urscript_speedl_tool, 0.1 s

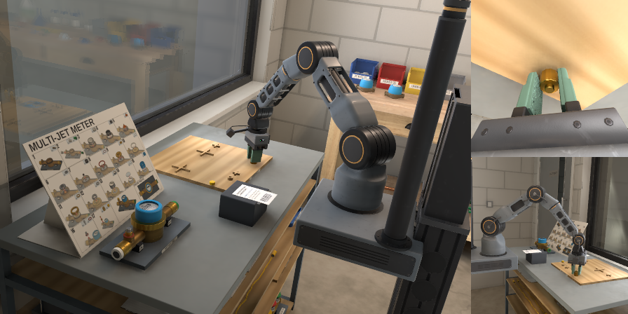R 134 658 1593, 0 100 0, -35 0 94, 25. Base. Camera 694, 4 38 92, 100 -10 0

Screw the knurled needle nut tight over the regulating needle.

speedl(in_tool([0.054, -0.043, -0.049, 0.00, 0.00, -0.17]), a=5)
rq_move(218)
set_base([0.000, 0.000, 0.00])
